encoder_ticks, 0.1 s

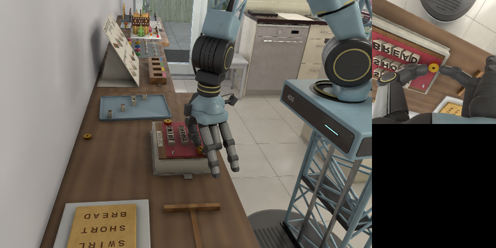R joints 31 29 41 137 -47 28 -56, 491 32 69, 1 -2 -100, -27 96 -2, 24, tips 0 -25 158, 30 121 160, 0 22 161, -30 120 161. Torso joints 531. Base. Camera 728 715 545, -23 -84 -48, -97 23 7
2405,2377,2517,3611,1514,2362,1411,24,0,-25,158,30,121,160,0,22,161,-30,120,161,531,0,0,2048

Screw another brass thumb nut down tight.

2448,2395,2564,3611,1482,2380,1259,24,0,-24,158,30,124,157,0,22,160,-30,123,158,531,0,0,2048
